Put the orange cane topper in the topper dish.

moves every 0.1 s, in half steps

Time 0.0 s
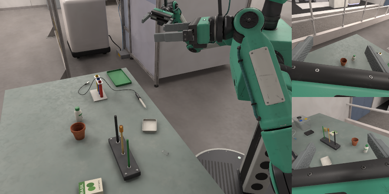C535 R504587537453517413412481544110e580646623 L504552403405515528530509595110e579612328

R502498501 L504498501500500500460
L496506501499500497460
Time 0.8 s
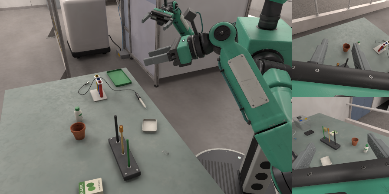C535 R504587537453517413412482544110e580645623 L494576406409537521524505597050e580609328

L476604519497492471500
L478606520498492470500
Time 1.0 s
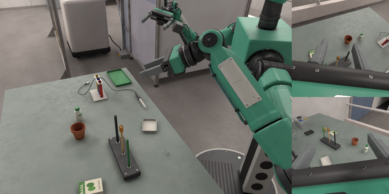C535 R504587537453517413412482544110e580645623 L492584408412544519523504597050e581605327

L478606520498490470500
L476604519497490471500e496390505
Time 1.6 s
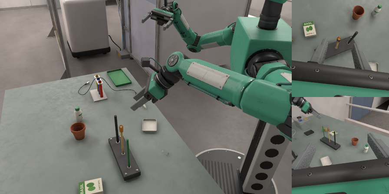C535 R504587537453517413412482544110e580645623 L482623414432573508512500599050e575572333

L474592514499492474500
L477574511499494478500
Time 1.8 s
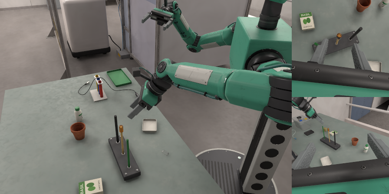C535 R504587537453517413412482544110e580645623 L479633416439579506509500600050e567564339

L483550507499496485500
L490526503499498491500
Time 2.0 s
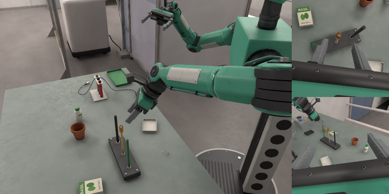C535 R504587537453517413412482544110e580645623 L477637416443582505508500600050e561561343

hold
hold
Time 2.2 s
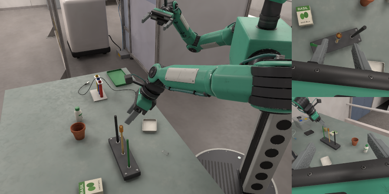C535 R504587537453517413412482544110e580645623 L477638416444583504508500600050e560560344

hold
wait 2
L504496499
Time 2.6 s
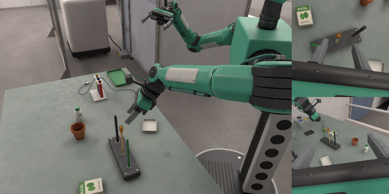C535 R504587537453517413412482544110e580645623 L477638416444583504508500600050e560560344

hold
hold
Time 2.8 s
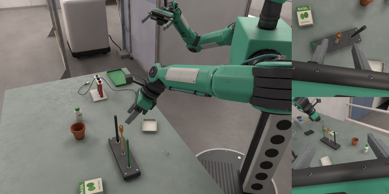C535 R504587537453517413412482544110e580645623 L477638416444583504508500600050e560560343

L502498501
hold
L500500500
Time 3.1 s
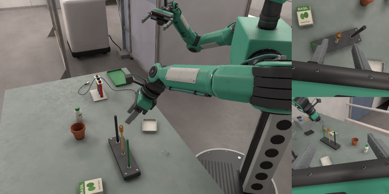C535 R504587537453517413412482544110e580645623 L477638416444583504508500600050e560560344

L496508499
L492518499
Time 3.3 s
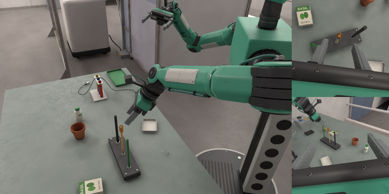C535 R504587537453517413412482544110e580645623 L476639416444583504508500600050e560560344

L484530498
L477538498
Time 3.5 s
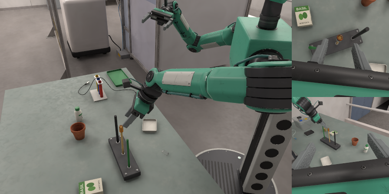C535 R504587537453517413412482544110e580645623 L474643416444583504508500600050e557561345

L475540499
L477538500
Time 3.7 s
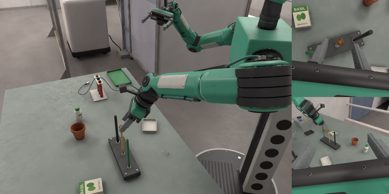C535 R504587537453517413412482544110e580645623 L471648416444583504508500600050e554562347

L483530500
L487520500
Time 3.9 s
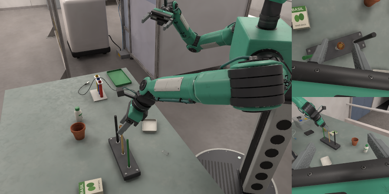C535 R504587537453517413412482544110e580645623 L469651416444583504508500600050e551562348

L496508501
hold
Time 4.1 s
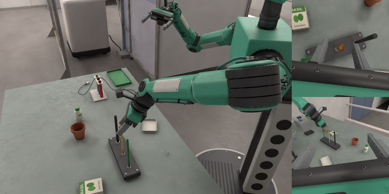C535 R504587537453517413412482544110e580645623 L468652416444583504508500600050e550563349

hold
L502498501
L502498501500500500460
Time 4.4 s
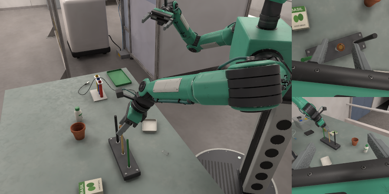C535 R504587537453517413412482544110e580645623 L468652416444583504508500600050e550563349

L502498501500500500460
L502498501500498500462
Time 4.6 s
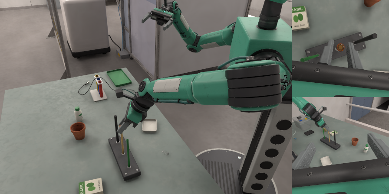C535 R504587537453517413412482544110e580645623 L468652416444583504508500600017e550563349

hold
L502498501500500500500
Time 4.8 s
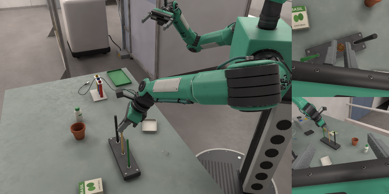C535 R504587537453517413412482544110e580645623 L468652416444583504507500600015e550563349

hold
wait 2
L502484501
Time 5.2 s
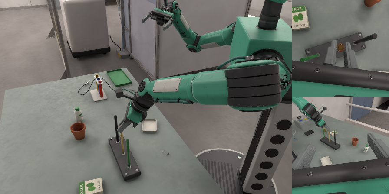C535 R504587537453517413412482544110e580645623 L468652416444583504507500600015e550563349

L502472501
L502464501
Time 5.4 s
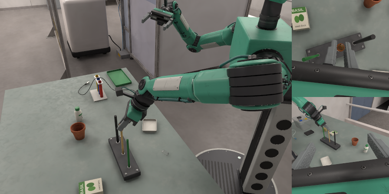C535 R504587537453517413412482544110e580645623 L468649416444583504507500600015e551562349

L503460503500502500500
L514454520500508500500
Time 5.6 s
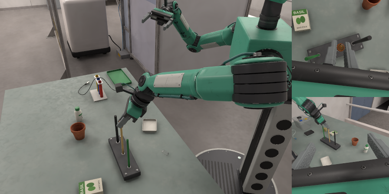C535 R504587537453517413412482544110e580645623 L468645416444583505508500600015e553560348

L526454541500516500500
L542472568500522500500
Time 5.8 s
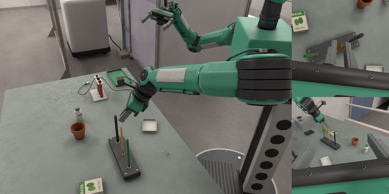C535 R504587537453517413412482544110e580645623 L470641419444583507512500599015e554558348

L552494586500526500500
L556514592499528497500
